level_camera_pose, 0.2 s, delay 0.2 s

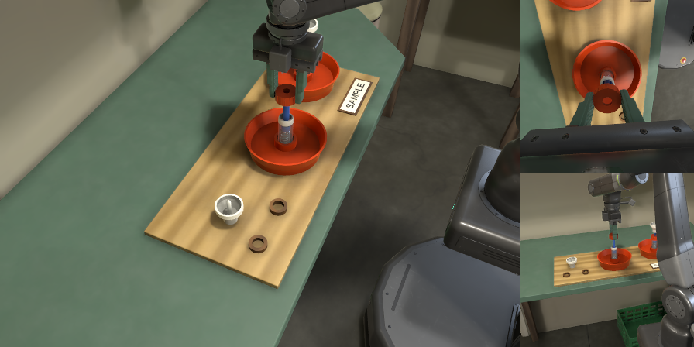R 38 561 694, 0 100 0, 92 0 -38, 39. Camera 721, -1 75 66, 100 2 0
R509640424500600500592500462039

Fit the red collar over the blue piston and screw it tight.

R510647424500600500592500461031
